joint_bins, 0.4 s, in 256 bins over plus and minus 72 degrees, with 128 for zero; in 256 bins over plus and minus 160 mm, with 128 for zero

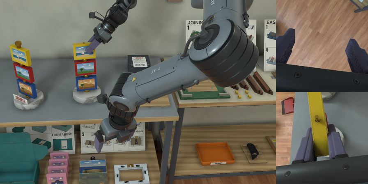R joints 54 53 -100 104 -4 -34 -97, 513 -188 265, 63 27 -73, 39 -92 0, 24. L joints -21 82 -27 116 -31 -14 -131, 287 374 243, 22 -27 -94, -78 -62 0, 94. Torso joints 714. Base. Camera 140 1102 953, 8 -82 -57, -99 -13 4

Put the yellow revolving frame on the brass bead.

128 128 128 128 128 128 128 151 128 128 128 128 128 128 128 255 128 128 128 128
